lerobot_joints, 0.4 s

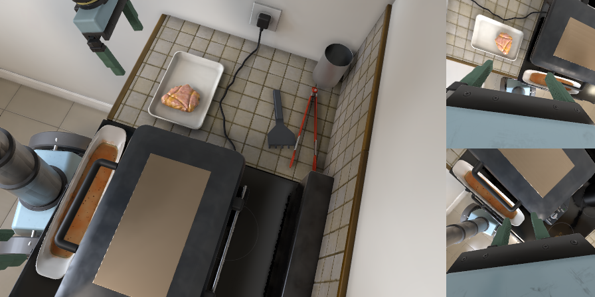R joints 6 74 7 140 78 -89 5, 339 -326 263, 37 15 -92, 65 -74 15, 42. L joints 129 20 -127 105 105 -54 65, 478 75 303, 32 -7 -95, -16 -99 2, 110. Torso joints 451. Camera 646 -389 883, 6 40 -92, 100 4 8
{"right_j1.pos": 5.7, "right_j2.pos": 74.1, "right_j3.pos": 7.0, "right_j4.pos": 140.0, "right_j5.pos": 78.3, "right_j6.pos": -89.3, "right_j7.pos": 5.0, "right_grip.pos": 39, "left_j1.pos": 129.0, "left_j2.pos": 20.3, "left_j3.pos": -126.8, "left_j4.pos": 105.1, "left_j5.pos": 104.7, "left_j6.pos": -53.8, "left_j7.pos": 65.5, "left_grip.pos": 100, "t1.pos": 450.8}

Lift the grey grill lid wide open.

{"right_j1.pos": 21.0, "right_j2.pos": 60.2, "right_j3.pos": -24.5, "right_j4.pos": 141.7, "right_j5.pos": 54.0, "right_j6.pos": -93.4, "right_j7.pos": 7.5, "right_grip.pos": 39, "left_j1.pos": 118.3, "left_j2.pos": 25.4, "left_j3.pos": -125.9, "left_j4.pos": 105.8, "left_j5.pos": 86.6, "left_j6.pos": -51.4, "left_j7.pos": 69.5, "left_grip.pos": 100, "t1.pos": 450.7}
